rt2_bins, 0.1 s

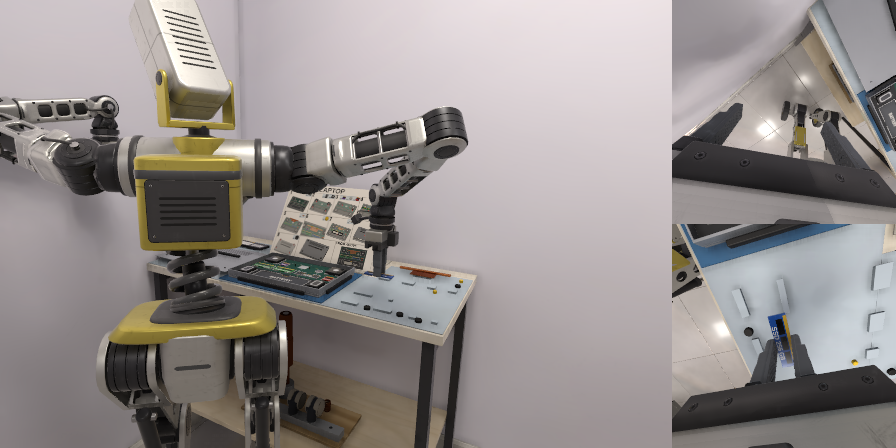R 158 -439 86, 0 0 -100, 78 -63 0, 21. L 370 290 293, 0 0 -100, 0 -100 0, 110. Base. Camera -823 -120 427, 96 -19 -20, -19 -98 3

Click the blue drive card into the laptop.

0 143 142 128 128 128 128 230 128 128 128 128 128 128 0 128 128 128
